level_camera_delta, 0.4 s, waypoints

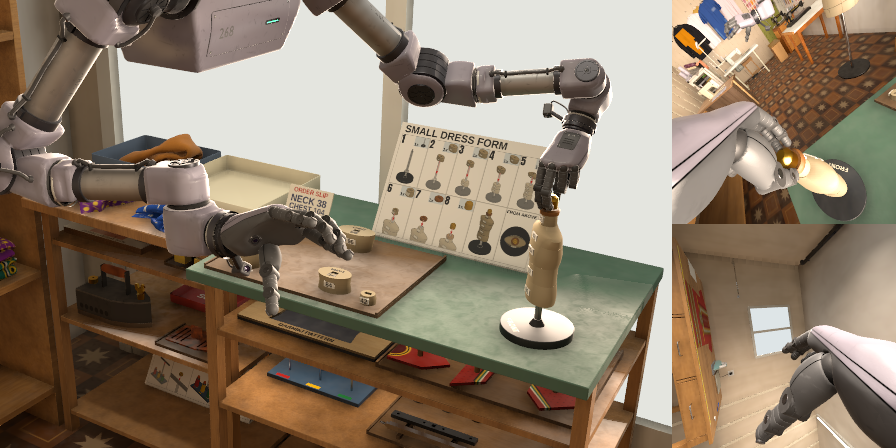R -28 495 1029, 41 32 -85, 75 -65 12, 96, tips 15 -12 123, 26 105 124, 5 106 125, -16 106 122, -40 102 103. L 426 607 1628, 0 100 -1, 60 1 80, 32, tips 14 -23 124, 23 -70 125, 5 -70 125, -12 -42 59, -27 -39 53. Base. Camera 896, 1 38 93, 100 -2 0

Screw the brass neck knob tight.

R500500500500500500500t500500500i500500500r500500500 L500500500500470500502t500501500i501500500m500499500r500502507l501502505 B500500500
